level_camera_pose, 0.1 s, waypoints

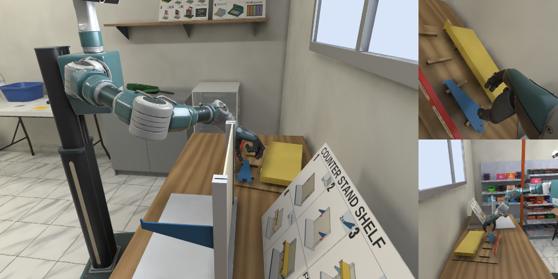R 141 453 872, 12 99 -10, 99 -11 9, 47, tips 15 15 125, 24 78 125, 6 78 125, -10 40 66, -21 39 59. Base. Camera 541, -1 40 92, 100 3 0
R535613468512599490599489509047t500500500i500500500m500500500r500500500l500500500 B500500500

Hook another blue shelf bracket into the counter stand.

R533621470512599494599488493047i500499500
